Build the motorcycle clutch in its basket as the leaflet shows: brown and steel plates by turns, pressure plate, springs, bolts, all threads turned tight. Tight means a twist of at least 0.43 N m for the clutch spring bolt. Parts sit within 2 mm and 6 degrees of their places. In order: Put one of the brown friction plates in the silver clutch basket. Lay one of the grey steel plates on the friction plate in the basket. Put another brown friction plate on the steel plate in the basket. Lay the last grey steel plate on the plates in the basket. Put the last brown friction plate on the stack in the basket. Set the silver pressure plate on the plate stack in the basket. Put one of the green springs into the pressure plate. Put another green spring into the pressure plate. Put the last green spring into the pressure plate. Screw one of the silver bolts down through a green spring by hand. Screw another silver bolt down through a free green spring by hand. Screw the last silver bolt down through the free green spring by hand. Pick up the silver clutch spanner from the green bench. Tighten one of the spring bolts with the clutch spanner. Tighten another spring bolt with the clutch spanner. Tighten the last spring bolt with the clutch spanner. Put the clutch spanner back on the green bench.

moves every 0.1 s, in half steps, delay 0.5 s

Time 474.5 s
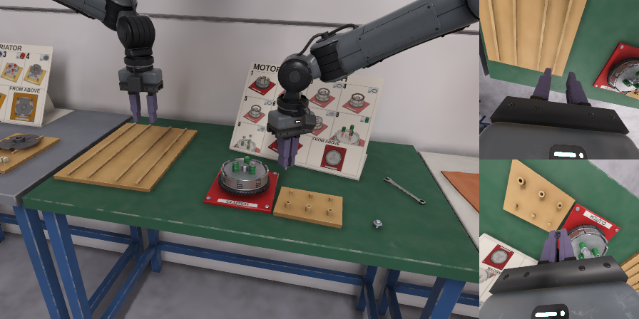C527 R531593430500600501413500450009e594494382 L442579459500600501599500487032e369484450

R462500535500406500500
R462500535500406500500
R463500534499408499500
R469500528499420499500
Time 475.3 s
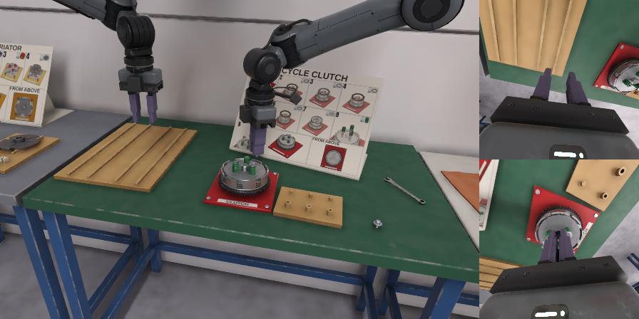C527 R514593445500600501540501408009e586500416 L442579459500600501599500487032e369484450

hold
hold
hold
hold
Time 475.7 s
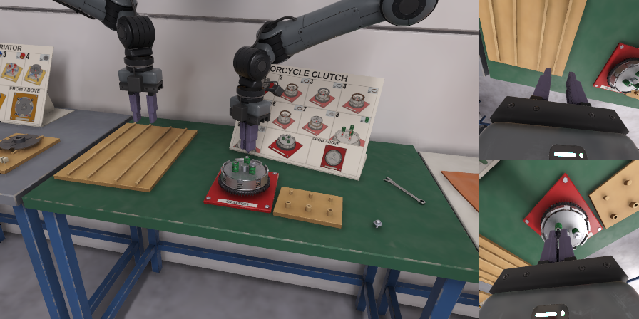C527 R510593450500600500573500432009e581499428 L442579459500600500599500487032e369484450

R500506500
R497512500
R497512500
R499510501
R500510500
R500512500
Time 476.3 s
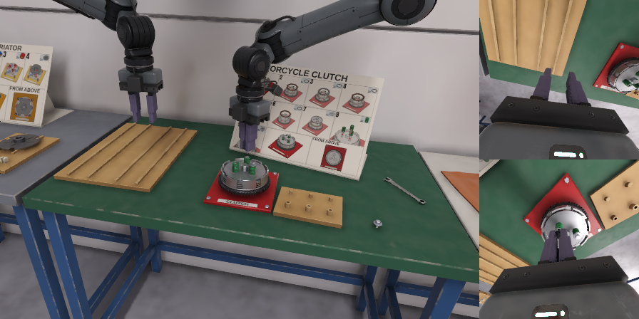C527 R509593450500600500574500433009e580499428 L442579459500600500599500487032e369484450

R500512500
R500510500
R500506500
hold
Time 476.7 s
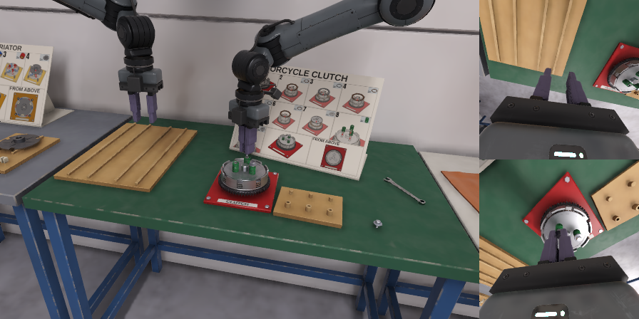C527 R509596450500600500574500432009e580499429 L442579459500600500599500487032e369484450

hold
R500508500500536500500
R500506500500574500500
R500506500500598500500
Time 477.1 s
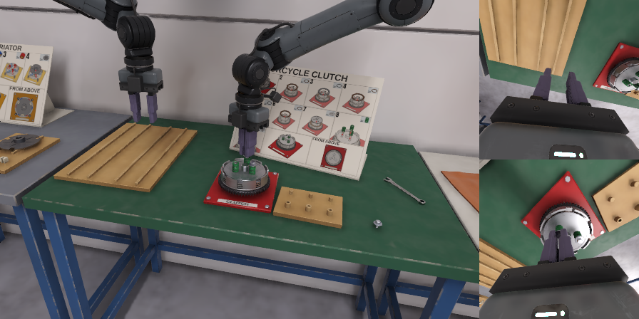C527 R509598450500600500574500432009e579499429 L442579459500600500599500487032e369484450

R500506500500610500500
R500506500500616500500
R500506500500616500500
R499506499500616500500
R499506499500616500500
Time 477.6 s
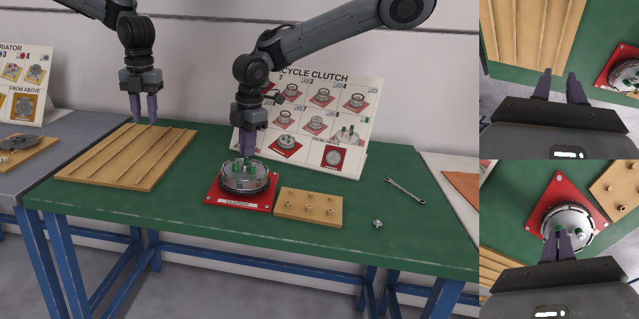C527 R509598450500600500553500415009e579501424 L442579459500600500599500487032e369484450

R500506497500616500500
R500504497500618500500
R500504497499616501500e469504449
R500504497500616503500
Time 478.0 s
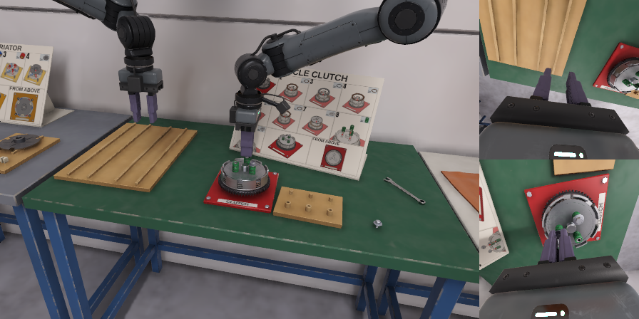C527 R509598450500600500471500404009e575506408 L442579459500600500599500487032e369484450

R499504499500616500500
R497504497500616500500
R497504497499616501500
R497504497500618503500
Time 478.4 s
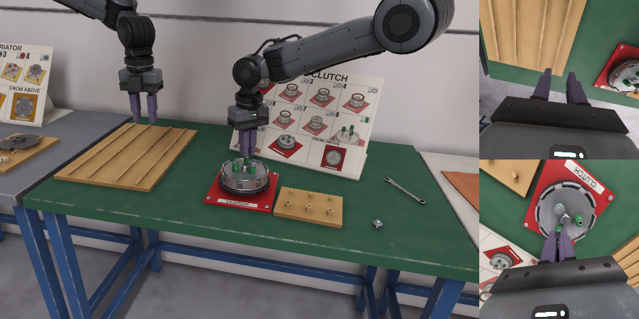C527 R509598450501600500408501462009e569508393 L442579459500600500599500487032e369484450

R497502497501618501500
R497502497499616501500e445498476
R497502497499616501500
R496502499501616501500
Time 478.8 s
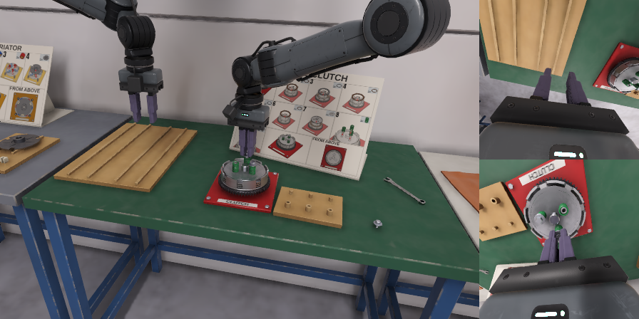C527 R509598450501600500411500546009e561508384 L442579459500600500599500487032e369484450

R496502499501616501500
R497502500500616503500
R497502500500616503500e412484494
R497502500500616500500e439486498
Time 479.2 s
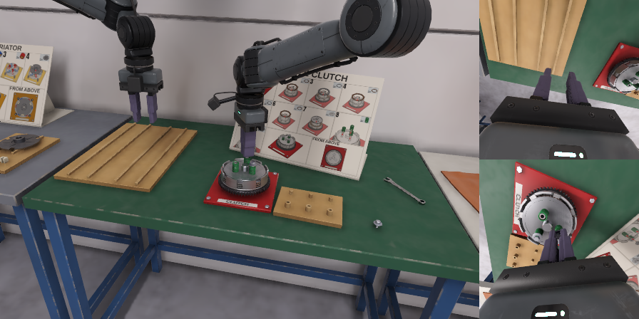C527 R510598450501600500480500598009e550508378 L442579459500600500599500487032e369484450

R497500500500616500500e463490500
R499500499500610500500e483496500
R499500499500584500500e500500500
R499500499500552500512e499500499
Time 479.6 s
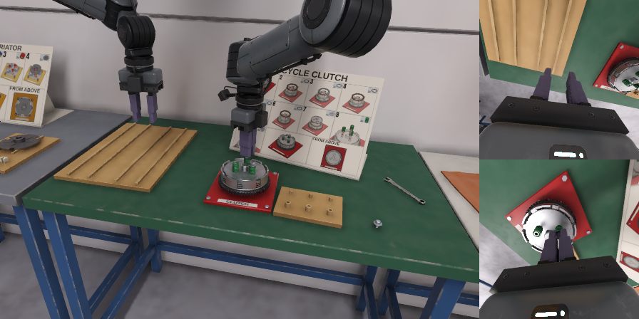C527 R509598450500600500562500578009e533506375 L442579459500600500599500487032e369484450

R499500499500526500500
hold
hold
hold
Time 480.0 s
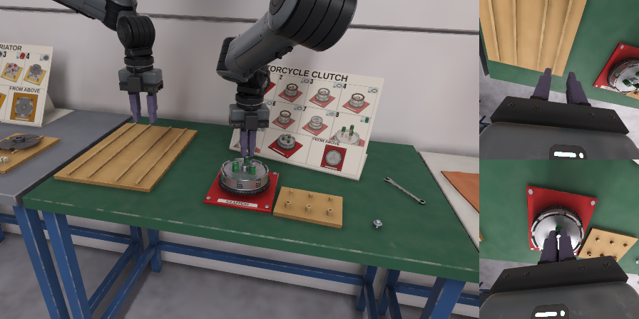C527 R509598450500600500600500503009e524504375 L442579459500600500599500487032e369484450

hold
R501500501500494500500
R501500501500464500500e511502500
R500500503500428500500
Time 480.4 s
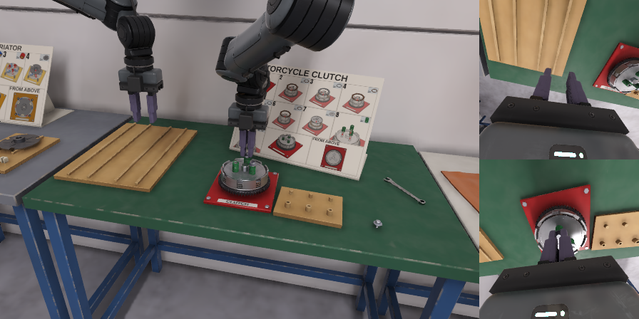C527 R509598450500600500598500478009e524504375 L442579459500600500599500487032e369484450

R500500503500404500500
R503500500500392500500e582516503
R501500499499386501500
R500500500499386501500
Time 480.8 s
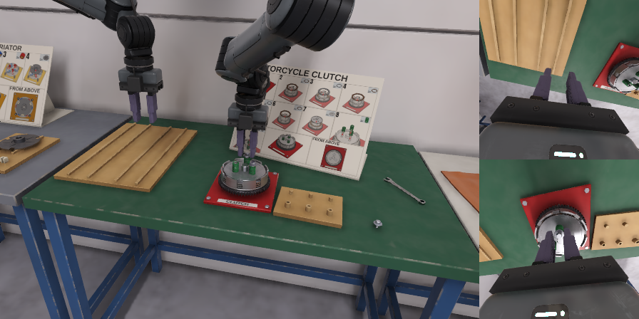C527 R509598449500600500598500480021e524504374 L442579459500600500599500487032e369484450

R499498501500386503500e568504515
R500500500500386503500
R501500499500386500500
R497500500500386500500
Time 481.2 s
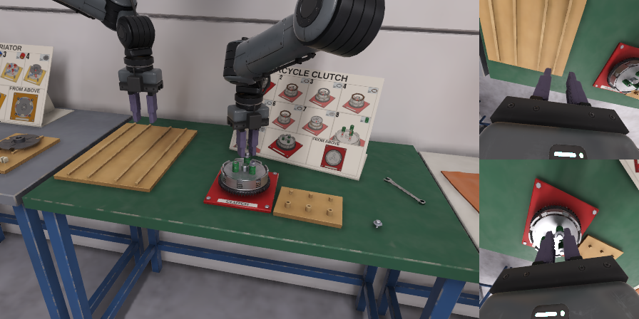C527 R509598450501600500589499546021e537507375 L442579459500600500599500487032e369484450

R499500501499388501500
R501500501499388501500
R499498501499386501500e541500536
R499498501499386501500
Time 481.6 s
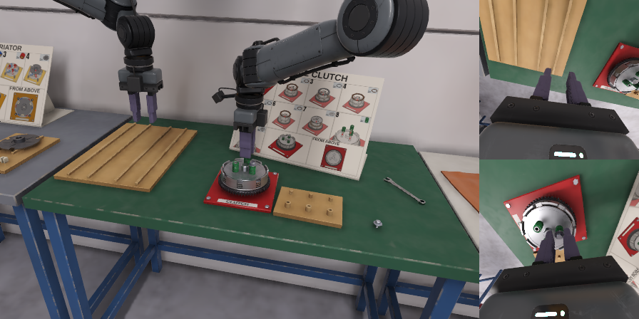C527 R509598450501600500531500595021e552508379 L442579459500600500599500487032e369484450

R501500501499388501500
R499500499499388501500
R499500501499386501500e532492561
R500500503500388500500
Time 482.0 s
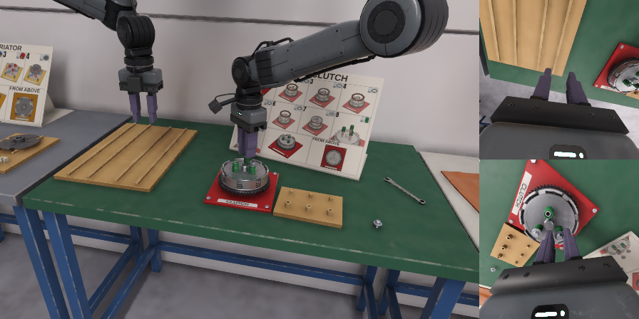C527 R509598450501600500438500578021e562508385 L442579459500600500599500487032e369484450

R501500501500388500500
R499500499497386500500
R497500500497386500500
R499500501500388500500
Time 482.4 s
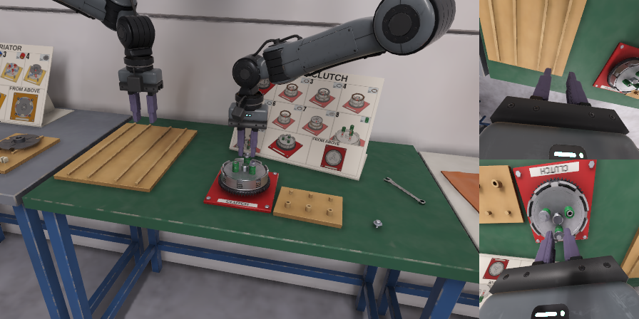C527 R509598449500600500400500502021e570508395 L442579459500600500599500487032e369484450

R500500500500388500500e515476578
R500500500499386501500
R499500501499386501500
R500500500500388500500
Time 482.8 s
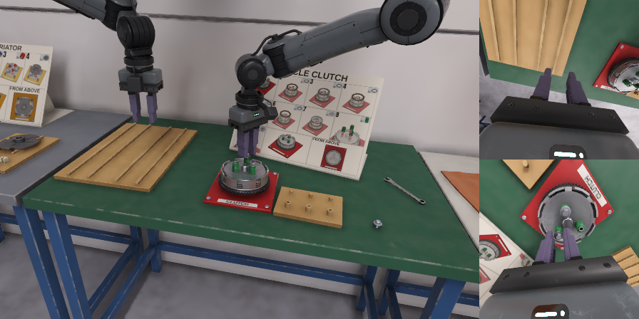C527 R509598449500600500435500424021e576505410 L442579459500600500599500487032e369484450

R500500500500386500500
R500498500499390499500
R500498500499410499500
R500500500500434500479
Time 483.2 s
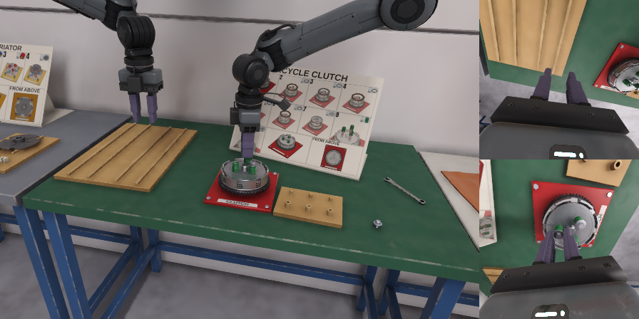C527 R509598450500600500517500401021e579500427 L442579459500600500599500487032e369484450

R500500500500464500500
R500500500500488500500
R499500499
hold
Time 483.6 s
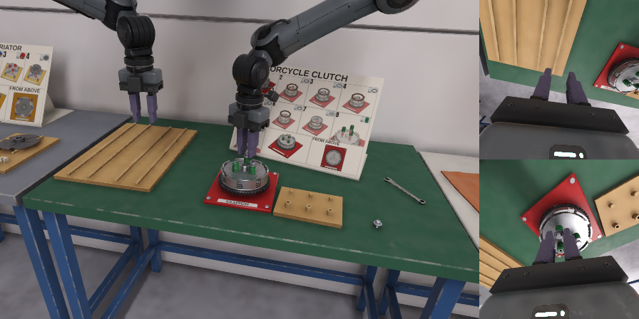C527 R509597450500600500586500449021e578494441 L442579459500600500599500487032e369484450

hold
hold
hold
hold
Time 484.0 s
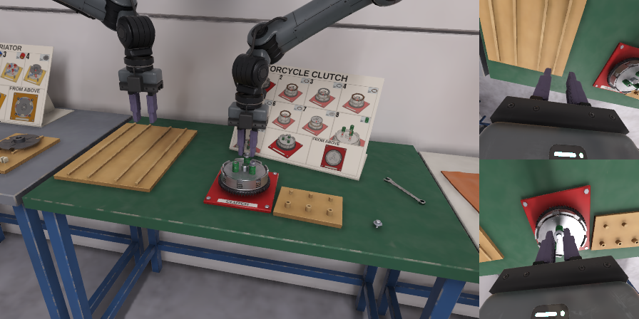C527 R509598450500600500598500479013e577491446 L442579459500600500599500487032e369484450

hold
R497500500
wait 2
R496500499499538501500e503508486
R496500499499576501500
R496500499500598500500
R496500499501610501500
R496500499501614501500
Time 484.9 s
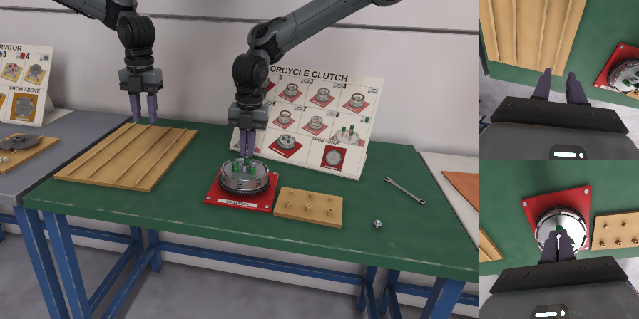C527 R509598450500600500598500479009e577491446 L442579459500600500599500487032e369484450

R496500499499616501500
R496500499499616501500
R496500499501616501500
R497500497501616501500e491522431
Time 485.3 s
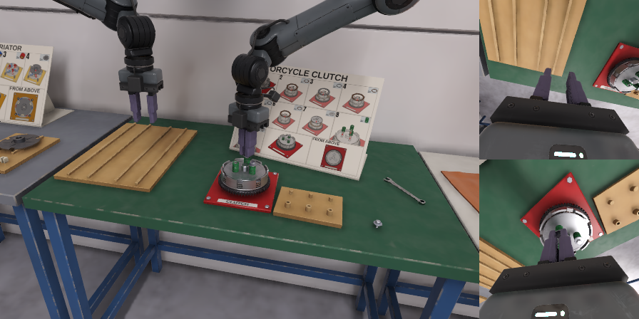C527 R509598450501600500570500428009e578495439 L442579459500600500599500487032e369484450

R497500497500616503500
R497500497499616501500
R497500497499616501500
R497500497499616501500
